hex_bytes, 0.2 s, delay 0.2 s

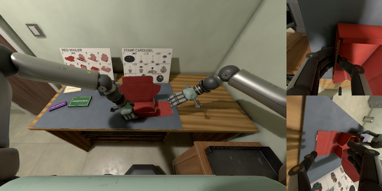R 205 502 383, -67 74 -1, -68 -62 -39, 80, tips 0 -56 146, 23 42 147, 0 42 147, -23 45 147. L -65 560 327, 34 94 4, -5 -3 100, 0, tips 0 10 144, 23 -6 146, 0 -5 147, -23 -5 146. Base. Head 0 48. Camera 611, 0 75 67, 100 0 0

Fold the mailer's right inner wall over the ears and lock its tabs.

8247658A581E8009158C980084F8018007D68008007D68008007F9800800800800800800800FFF800800800800800800800800800800800800800800800800800
